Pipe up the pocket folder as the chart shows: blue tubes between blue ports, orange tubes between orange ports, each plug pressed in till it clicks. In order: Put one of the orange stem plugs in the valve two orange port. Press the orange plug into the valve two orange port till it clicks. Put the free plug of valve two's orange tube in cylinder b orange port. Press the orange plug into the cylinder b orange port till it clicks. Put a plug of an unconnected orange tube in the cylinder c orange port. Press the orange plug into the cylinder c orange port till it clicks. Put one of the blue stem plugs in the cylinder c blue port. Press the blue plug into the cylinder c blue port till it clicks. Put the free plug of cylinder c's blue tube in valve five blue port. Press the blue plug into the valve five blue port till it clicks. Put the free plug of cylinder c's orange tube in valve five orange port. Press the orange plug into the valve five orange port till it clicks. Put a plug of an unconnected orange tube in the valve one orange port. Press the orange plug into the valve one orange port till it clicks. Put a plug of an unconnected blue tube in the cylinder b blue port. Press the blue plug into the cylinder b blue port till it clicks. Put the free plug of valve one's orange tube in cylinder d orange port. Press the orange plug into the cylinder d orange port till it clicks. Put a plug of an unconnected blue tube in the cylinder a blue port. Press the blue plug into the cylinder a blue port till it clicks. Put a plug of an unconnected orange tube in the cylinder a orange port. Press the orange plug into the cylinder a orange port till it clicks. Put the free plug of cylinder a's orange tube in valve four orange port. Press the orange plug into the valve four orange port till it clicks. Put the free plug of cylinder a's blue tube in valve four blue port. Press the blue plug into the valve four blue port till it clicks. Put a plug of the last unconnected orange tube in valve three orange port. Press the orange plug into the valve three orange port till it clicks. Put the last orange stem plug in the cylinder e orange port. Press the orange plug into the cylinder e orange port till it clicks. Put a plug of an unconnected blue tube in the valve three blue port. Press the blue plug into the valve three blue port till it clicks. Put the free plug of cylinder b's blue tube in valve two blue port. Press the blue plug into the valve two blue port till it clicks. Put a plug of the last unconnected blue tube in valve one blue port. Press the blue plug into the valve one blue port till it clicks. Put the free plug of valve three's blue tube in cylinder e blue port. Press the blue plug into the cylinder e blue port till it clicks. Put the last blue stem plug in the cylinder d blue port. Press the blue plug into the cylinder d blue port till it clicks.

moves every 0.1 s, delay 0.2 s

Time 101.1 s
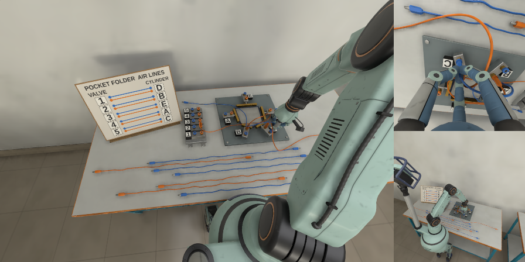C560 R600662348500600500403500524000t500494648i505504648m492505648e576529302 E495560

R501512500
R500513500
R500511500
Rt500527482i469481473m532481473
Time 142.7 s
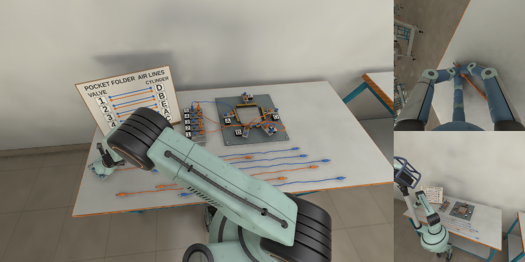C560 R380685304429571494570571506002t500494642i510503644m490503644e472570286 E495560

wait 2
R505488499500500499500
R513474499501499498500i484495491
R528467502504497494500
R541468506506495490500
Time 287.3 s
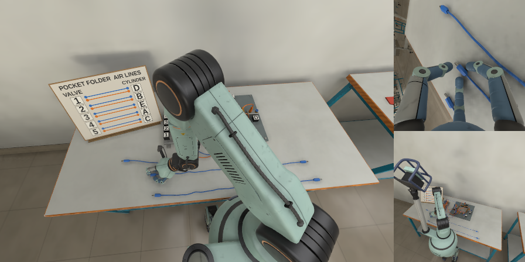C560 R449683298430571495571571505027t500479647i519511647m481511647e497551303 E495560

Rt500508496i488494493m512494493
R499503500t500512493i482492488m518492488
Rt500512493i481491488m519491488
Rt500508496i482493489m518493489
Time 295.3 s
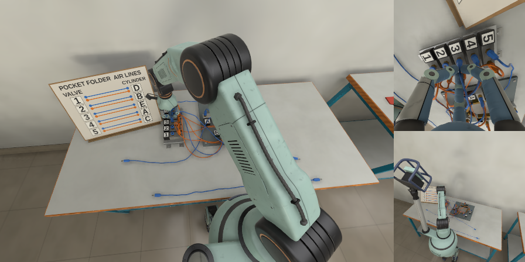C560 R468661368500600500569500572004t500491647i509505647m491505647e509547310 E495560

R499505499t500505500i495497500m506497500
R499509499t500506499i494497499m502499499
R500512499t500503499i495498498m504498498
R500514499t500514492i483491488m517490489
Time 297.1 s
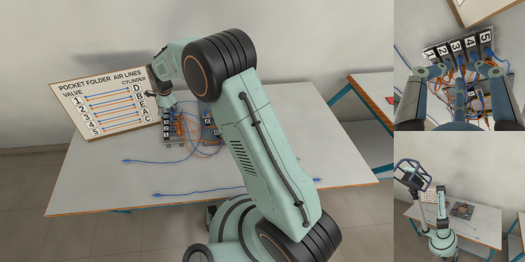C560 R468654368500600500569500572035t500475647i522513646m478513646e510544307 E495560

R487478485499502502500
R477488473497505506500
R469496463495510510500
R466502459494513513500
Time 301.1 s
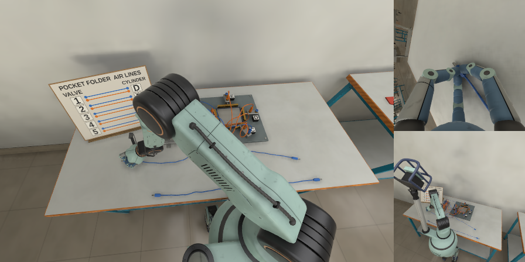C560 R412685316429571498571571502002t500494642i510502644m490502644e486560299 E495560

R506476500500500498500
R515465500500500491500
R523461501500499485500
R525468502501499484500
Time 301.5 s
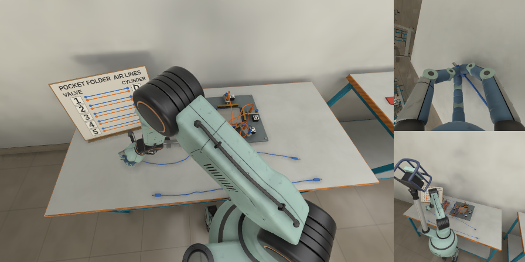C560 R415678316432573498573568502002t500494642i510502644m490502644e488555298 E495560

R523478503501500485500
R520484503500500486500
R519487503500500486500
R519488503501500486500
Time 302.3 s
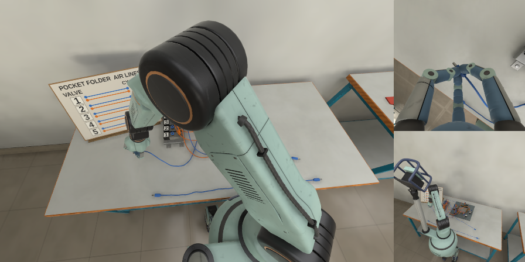C560 R435660318469595499595531503002t500494642i510502644m490502644e499533288 E495560

R540481508502500469500
R544481511502500467500
R545483513502499466500
R546485516501499467500
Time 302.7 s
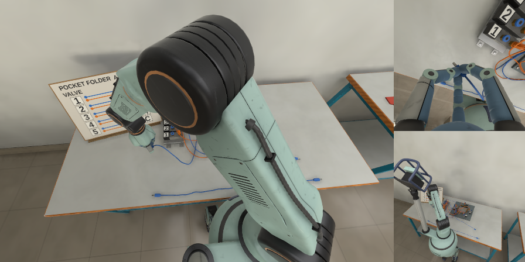C560 R452652321510600500599490504002t500494642i510502644m490502644e500531285 E495560

R548487518501500468500
R549489521501500472500m517497490
R548490526501499476500i483493489
R543492532501496484500
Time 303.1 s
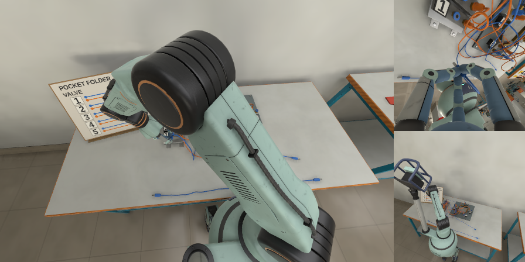C560 R474645328553585502585447503002t500494642i510502644m490502644e496536288 E495560

R538494538500493493500
R530494544499490498500
R519496549500489499500m516497491
R501498548500484499500
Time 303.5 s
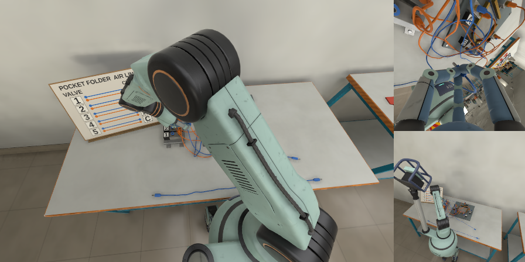C560 R493641343567574507573432508002t500494642i510502644m490503644e499538294 E495560

R482499540500479499500
R465498520500475500500
R454500495500473500500
R450507481500474500500
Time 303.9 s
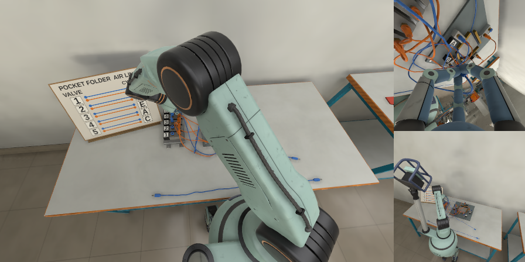C560 R491640363564573524568432526002t500494642i510502644m490503644e501541299 E495560

R453518479500478500500
R467531485500486500500
R485541493
R495541498
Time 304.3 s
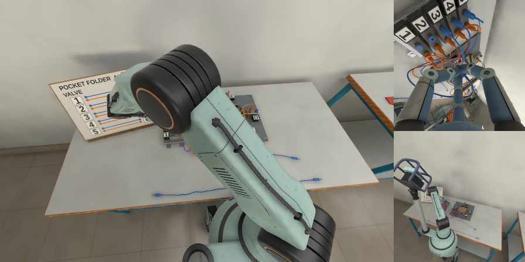C560 R470645357552573544554431548002t500494642i510502644m490503644e493542292 E495560

R499532500
R500520500
R500508500
hold
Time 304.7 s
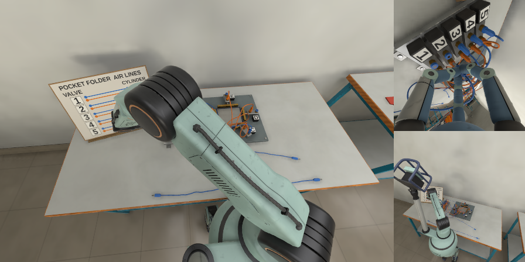C560 R467661356552573545554432549002t500494642i510502644m490503644e486552293 E495560

hold
hold
R497504499501500501500
R495507499503500501500
R498507499
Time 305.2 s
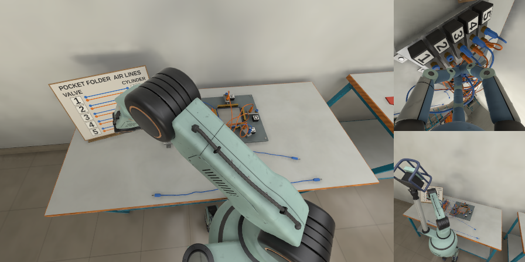C560 R467662356551573545554432549002t500494642i510502644m490503644e486553294 E495560

R501504500
R504503501
R504504501
R501503500
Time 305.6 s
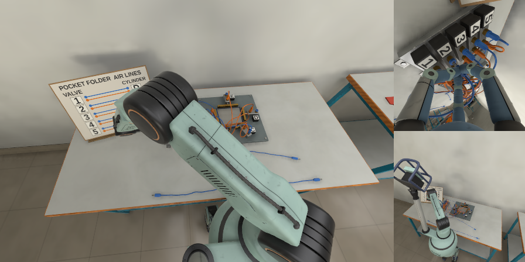C560 R467664356551572547554431548002t500494642i510502644m490503644e485555294 E495560

R498502500t500507496i482493489m517494490
R499502500
R501504500
R501506500
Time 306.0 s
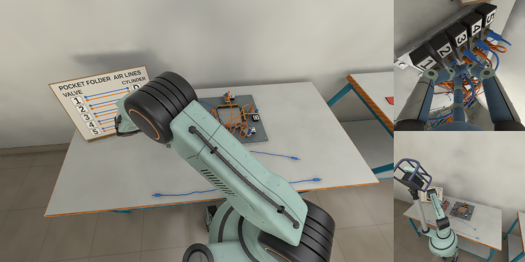C560 R467665356551572547554431548001t500495642i510502644m490503644e485556294 E495560

R500506500
R500505500m517493490
hold
hold
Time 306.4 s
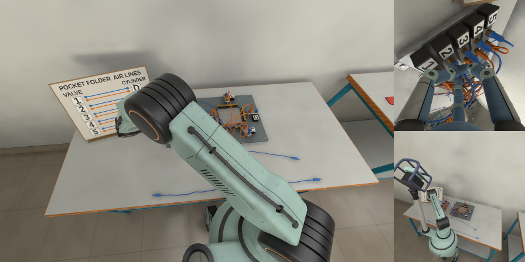C560 R467667356551572547554431548001t500495642i510502644m490503644e484557295 E495560

R500504500t500513492i474488481m524489482
R500505501t500514491i472487479m526488480
R501503501498500502500t500508495i479491486m520491487
R501501501495500505500t500495502i493499497m506499497
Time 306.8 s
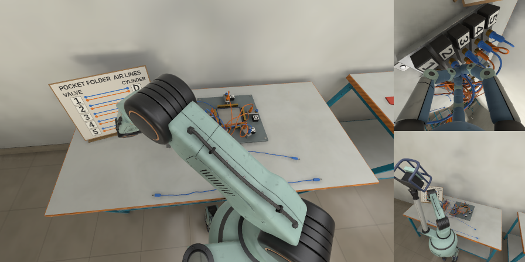C560 R467667356551572547554431547001t500496642i510503644m490503644e484557295 E495560

R503497502488500512500t500487505i504505502m496505502
R504493503481500519500t500487505i506506502m494506502
R505488504476500524500i506507502m494507502
R506485506475501526500t500497501m497505502
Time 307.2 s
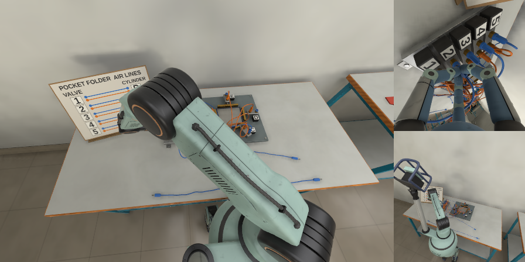C560 R467667356544580541560440553004t500492643i511503645m489504645e488553296 E495560

R506486507477501525500i501504501
R505489506481500520500t500505500i496498500m503500501
R502493505488499513500m504498500
Rt500505500i495496500m505498500
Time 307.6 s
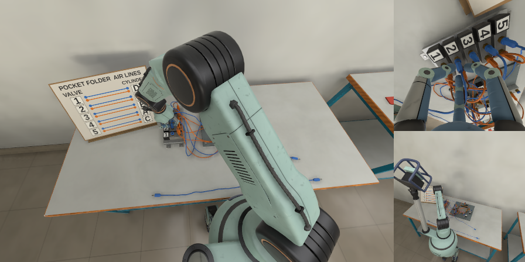C560 R468663357511599510574485565020t500483647i516510647m484509647e504542302 E495560

Rt500505500i495496500m505497500
Rt500505500i495497500m505498500
Rt500505500i494497500m505498500
Rt500505500i494497500m505497500
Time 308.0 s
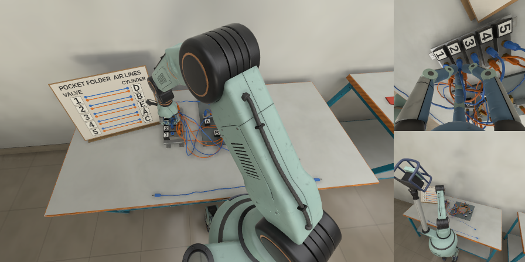C560 R469661358500600500574500567008t500489647i511507647m489506647e509541305 E495560

Rt500505500i494497499m506497499
Rt500506500i493496499m507497499
Rt500505499i495497498m505498498
Rt500514492i482490489m518490489
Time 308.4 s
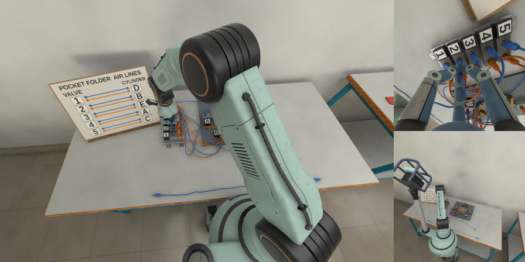C560 R469661358500600500574500567001t500493648i508505649m492504648e509541305 E495560

Rt500524484i470483476m530483476
R500502500t500530478i464479466m537478466
R500506499m537479467
R499510499i467480468
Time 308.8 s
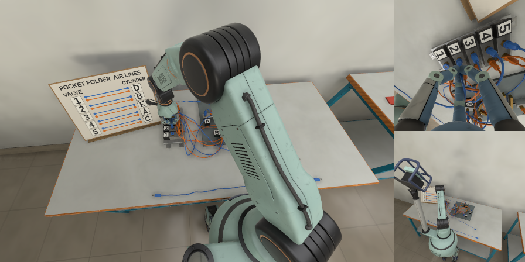C560 R469661358499600500574500567000t500494648i505504648m492505649e509541305 E495560

R499512499
R500514499t500529479
R501514499i468479469
hold
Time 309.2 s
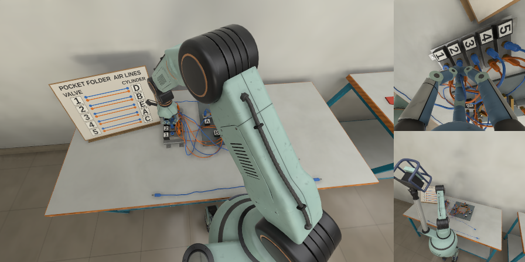C560 R468662358499600501574500567000t500495648i503504647m493505648e508542306 E495560

hold
R500504500t500525482i472482474m532481472
R500498500t500508492i489492489m515491487
R500493500t500485499i512505498m493504497
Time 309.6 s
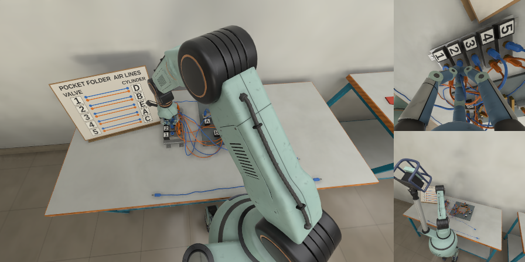C560 R468662358499600500574500567000t500495648i503504647m493505648e508542306 E495560

R500489500t500480500i520510500m485509499
R500478500t500477500i522512500m482511499
R500470499t500488500i515509501m483510500
R500468499i506503500m488507499
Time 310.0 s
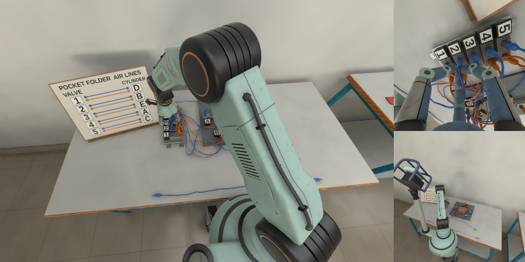C560 R469659358500600500574500567020t500480647i515508646m485508646e509541304 E495560

R500469499t500501500i500500501m497502500
R500473490499501500500m502499501
R500478478498501502500m505498501
R500488462497503505500m504498501
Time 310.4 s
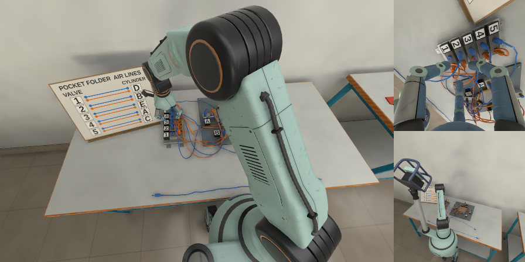C560 R469645357499600500575500567043t500472646i524514647m472516646e512534300 E495560

R500496449495505508500
R500501442492506511500
R499504442491507513500
R500505442490508514500
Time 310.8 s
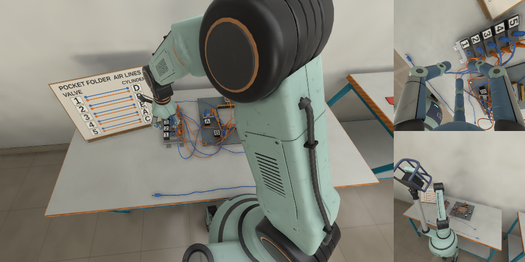C560 R468640338490599495577511562038t500473646i524513647m477514647e517524291 E495560

R500507441490508515500
R500511443490508516500
R500515446490508516500
R500519453491507514500
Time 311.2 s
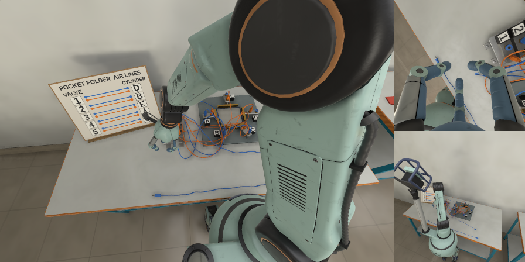C560 R466643312467593485579536550038t500473646i523513647m477514647e523517282 E495560

R500524460492506512500
R500532462492506512500
R499539465492507512500
R497543470493506510500
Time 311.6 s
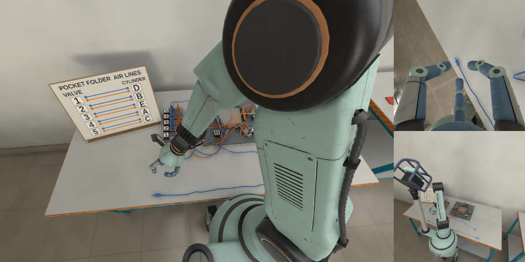C560 R465652292447582478574557536038t500473646i523513647m477514647e522517283 E495560

R495545475495505509500
R494542482
R493534489499501502500
R495519495500501501500
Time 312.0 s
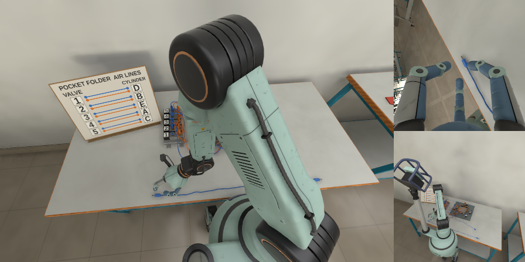C560 R463670278434572476567570524038t500473646i523513647m477514647e507535298 E495560

hold
hold
hold
R494506497
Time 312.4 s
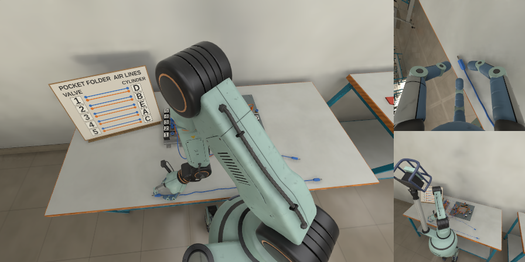C560 R461677277433571476567571524038t500473646i523513647m477514647e499547302 E495560

R489513494
R488514494
R490512496t500505501i494497500m506497500
R493508498t500511501i489494500m511494500
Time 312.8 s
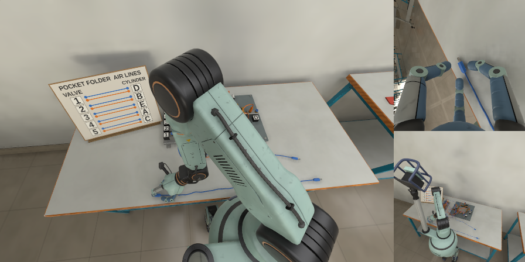C560 R458681275433571476567571524038t500473646i523513647m477514647e496549301 E495560

R497506498t500512500i489494500m511494500
R499505499t500505499i497499499m503499499
R499505500t500506497i493497497m507497497
Rt500510495i487495493m513495493
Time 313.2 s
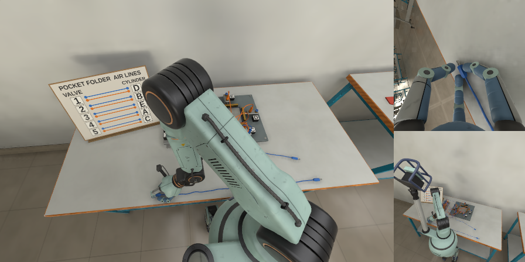C560 R456684274433571476567571524016t500484647i514506647m486506646e492553301 E495560

Rt500515492i481492489m519492489
Rm518493490
Rt500504498i486496493m513497494
Rt500499501i492500497m507502498
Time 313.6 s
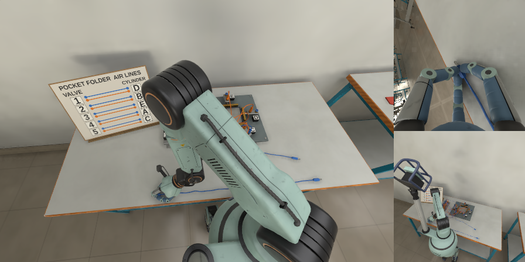C560 R456685274433571476567571524004t500492642i511502644m490501643e491554301 E495560

Rt500496503i495502499m504504500
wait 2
Rt500499500
hold
R500500500t500501500
R500497500i495501499m504502499
R500492500
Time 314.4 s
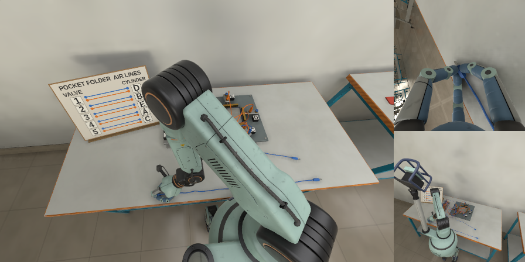C560 R456685274433571477567571524007t500489644i512503644m489502644e491554301 E495560

R500487500i494499498m506500498
R500485500t500502499i493498497m507498498
Rt500503499i492497497m508498497
R500497500t500504498i491497496m509497496
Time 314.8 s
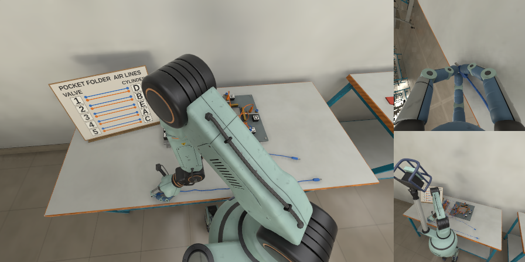C560 R456681274433571477567571524006t500490645i511504645m490504645e493551299 E495560

Ri490497495m509497495
Rt500503498i489496494m510496494
Rt500504498i488496493m511496494
Rt500501500i491498496m508498496
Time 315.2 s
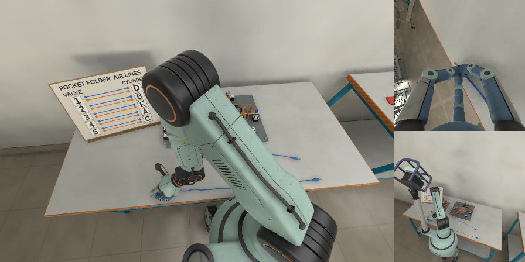C560 R456679274433571476567571524003t500493643i510503645m490503645e494548298 E495560

Rt500495502i498502500m502502500
Rt500498501i494500498m506500498
Rt500505497i487496493m513496493
Rt500510494i483493489m517493489
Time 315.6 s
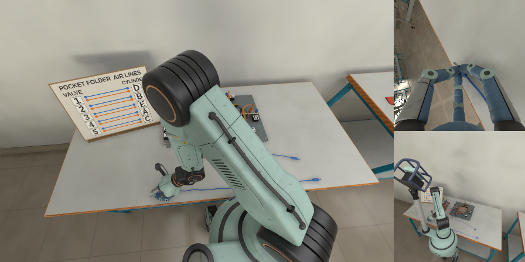C560 R456679274433571476567571524005t500491644i511503645m490503645e494548298 E495560

Rt500510495i482492489m517493489
Rt500507496i482493489
R500499501
R500491505
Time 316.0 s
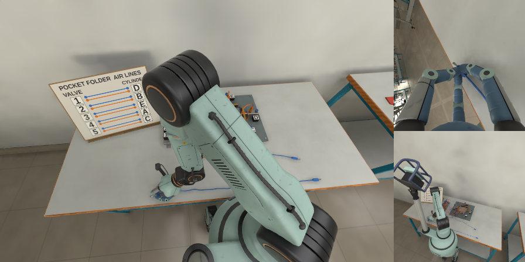C560 R456679274433571476567571524001t500495642i510502645m490502645e494548298 E495560

R501481511501500499500
R504471521503498493500
R508466528505497487500
R509468529508497483500
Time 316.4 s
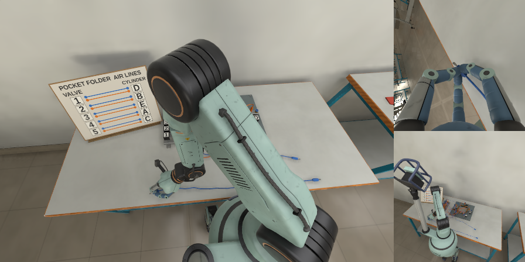C560 R456674278435572477568569525001t500495642i510502645m490502645e497543297 E495560

R508475526509497481500
R506481522508497483500
R505485519508498486500
R504489515506498488500
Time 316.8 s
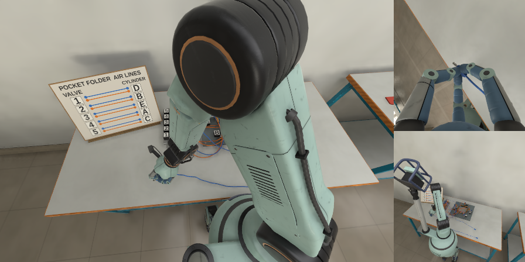C560 R461661290456588483581547534001t500495642i510502645m490502645e510525286 E495560

R503490513505498489500
R503492512506498488500
R503491513506498487500
R504489517507498484500
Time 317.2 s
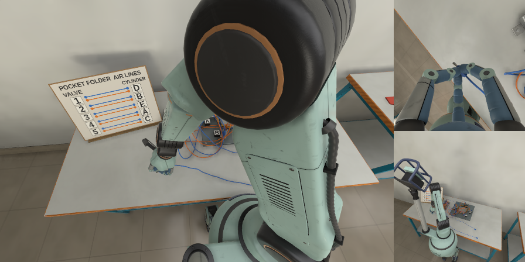C560 R463657297473596490587529541001t500495642i510502645m490502645e514520280 E495560

R505488522509497481500
R505487528512496477500
R504486533514495473500
R502487536514495471500
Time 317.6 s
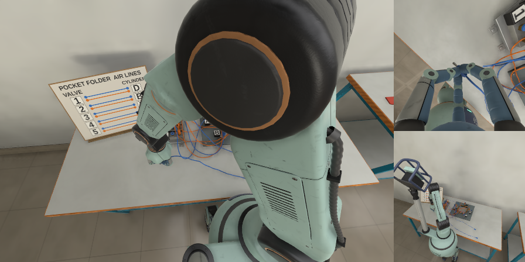C560 R465652305498600501589502546001t500495642i510502645m490502645e512519277 E495560

R500489538514496472500
R498491542515496472500
R497495544514495472500
R497503546513495473500
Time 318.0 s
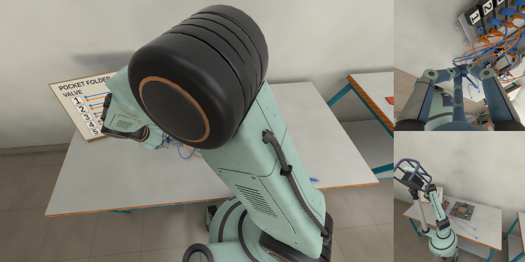C560 R467646322537590521577457547001t500495642i510502645m490502645e501526279 E495560

R496511548512496476500
R498525536508497484500
R500537518
R501538507
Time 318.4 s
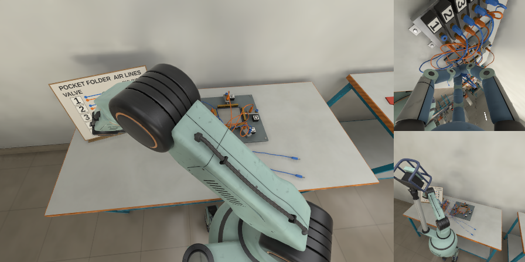C560 R467647343564567538553426541001t500495642i510502645m490502645e486546286 E495560

R501531501
R501518499
hold
R500501500
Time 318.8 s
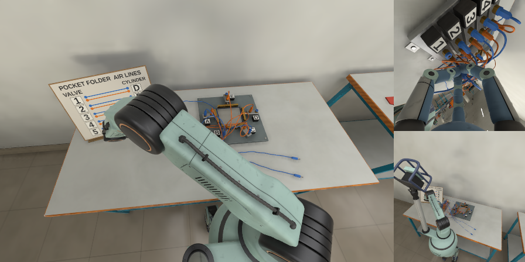C560 R467662346566564539550424540001t500495642i510502645m490502645e480559291 E495560

hold
hold
R498504500502500502500
R496507500504500504500
R499507500
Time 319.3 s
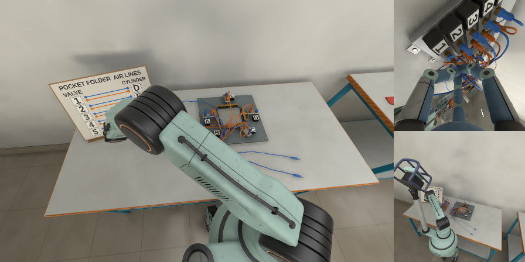C560 R467662346566564539550424540001t500495642i510502645m490502645e479560291 E495560

R502505500
R504503500
R504503500
R501502500
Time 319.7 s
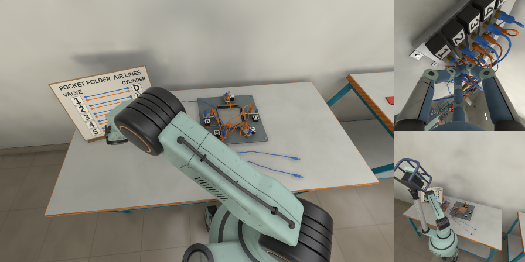C560 R467665346564565541553424538001t500495642i510502645m490502645e479561291 E495560

R498502500
R498503500
R500504500
R501505500
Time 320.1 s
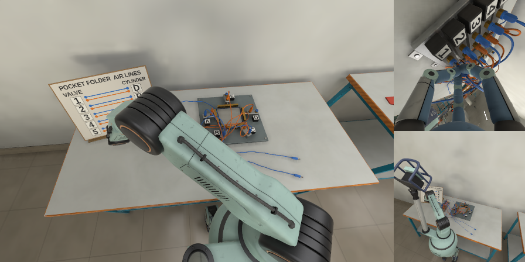C560 R467666346564565541553424538001t500495642i510502645m490502645e479561291 E495560

R501506500
R500505500
hold
hold
